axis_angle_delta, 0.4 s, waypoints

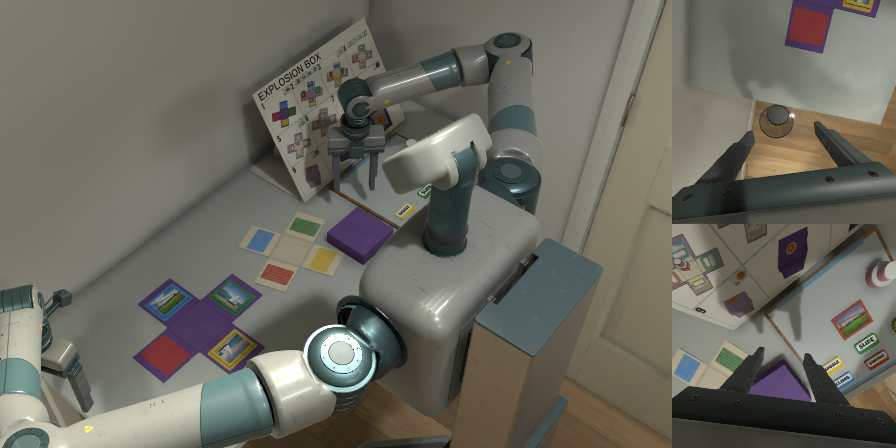R 513 -353 78, 0 0 -100, -71 -70 0, 72. L 555 466 120, 0 0 -100, -94 -35 0, 110. Base. Camera -356 746 1431, 44 -52 -73, -77 -64 0

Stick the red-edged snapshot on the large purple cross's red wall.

right position: -3.2 -11.8 0.0; rotation: -0.01 0.01 -1.00 33.8
left position: 0.0 0.0 0.0
base: 0.0 0.0 0.0
